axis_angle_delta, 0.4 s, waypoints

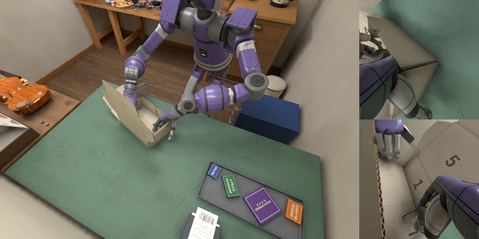R 614 -123 40, 39 -4 -92, 70 66 27, 0, tips 15 37 106, 19 50 109, 6 45 61, -10 43 56. L 610 102 31, 72 17 -67, 9 94 33, 63, tips 15 -7 125, 20 -83 125, 4 -87 125, -13 -88 121. Base. Camera 933 406 747, -50 -33 -80, -55 83 0

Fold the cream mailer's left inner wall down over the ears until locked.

right position: 0.2 0.0 -0.1; rotation: 0.83 0.51 -0.24 0.4; thumb: 0.4 1.1 -0.6; index: 0.3 -1.1 -0.8; middle: 0.0 0.0 0.1; ring: 0.0 -0.1 0.1
left position: 0.6 1.0 -1.4; rotation: 0.63 -0.77 0.01 3.7; gripper: 6.4; thumb: 0.0 0.0 0.0; index: 0.4 -0.2 0.1; middle: 0.0 0.0 0.0; ring: 0.0 0.0 0.0
base: 0.0 0.0 0.0
